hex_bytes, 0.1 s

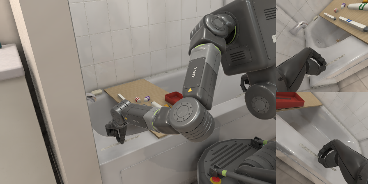R 595 592 1243, 0 100 1, -58 0 81, 0, tips 15 39 124, 24 52 124, 6 51 124, -10 40 63, -22 39 57. L -122 598 841, 1 100 0, 47 0 -88, 0, tips 15 -39 125, 24 -51 125, 7 -52 126, -10 -41 62, -21 -40 57. Base. Camera 660, -3 41 91, 100 8 0

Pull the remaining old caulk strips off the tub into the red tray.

9248977D28108105B6FFF800800800800800800800800800800800800800800800800800800800800800FFF800800800800800800800800800800800800800800800800800800
